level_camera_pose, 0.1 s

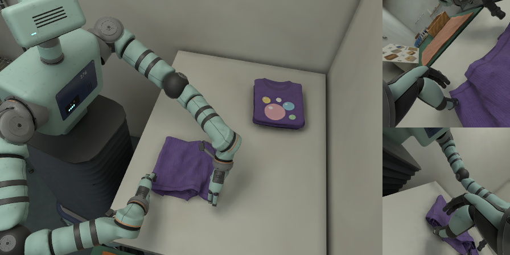R -137 973 510, 13 88 46, 25 -48 84, 40, tips 13 13 104, 18 65 105, 3 66 105. L 76 985 490, 0 100 0, 22 0 98, 35, tips 13 -15 104, 18 -63 105, 3 -64 105. Base. Camera 1018, 0 79 62, 100 0 0
R466743378513588546525452584040t500500500i500500500m500500500 L519746372500600500522500598035t500500500i500500500m500500500 B500500500

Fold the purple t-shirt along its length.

R466744378514586549525449583038t500501500i500501500m500501500 L519747372500600500522500598036
